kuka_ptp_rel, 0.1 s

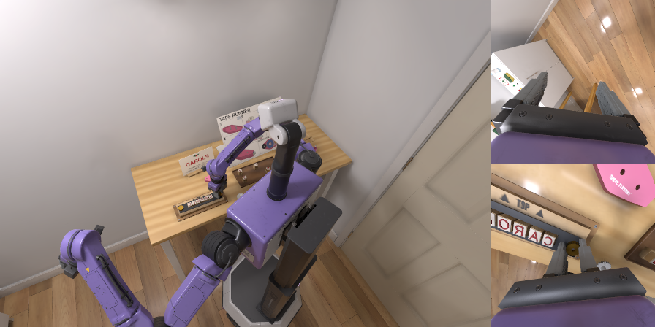R joints 98 23 67 112 -68 -82 -82, 387 -25 45, 0 0 -100, 24 -97 0, 25. L joints 144 111 71 116 -57 -144 166, 359 588 285, 26 31 -91, -88 -32 -36, 94. Torso joints 754. Base. Camera -181 445 1142, 42 -50 -76, -73 -68 4

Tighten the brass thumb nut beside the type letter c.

R: PTP_REL {A1 1.69, A2 -0.81, A3 -1.28, A4 -0.06, A5 0.82, A6 1.41, A7 11.07}
R: GRIP(0.0)
L: PTP_REL {A1 -0.09, A2 -0.21, A3 0.25, A4 -0.14, A5 0.35, A6 -0.23, A7 0.19}
SET_torso({t1 -1.6})
